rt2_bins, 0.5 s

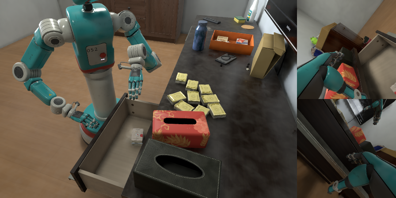R 302 -121 420, 33 33 -88, 63 62 47, 63, tips 10 -8 81, 14 69 82, 3 70 83, -8 70 80, -19 69 68. L 403 53 608, 31 -13 -94, -81 48 -34, 63, tips 10 16 77, 14 -78 77, 2 -79 77, -8 -79 75, -18 -76 62. Camera 882 -124 1022, -68 34 -65, 45 89 0

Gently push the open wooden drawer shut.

0 139 138 128 128 126 128 0 128 128 128 128 128 128 128 128 128 128 128 128 128 128 128 128 128 128 128 128 128 0 128 128 128 128 128 128 128 128 128 128 128 128 128 128 128
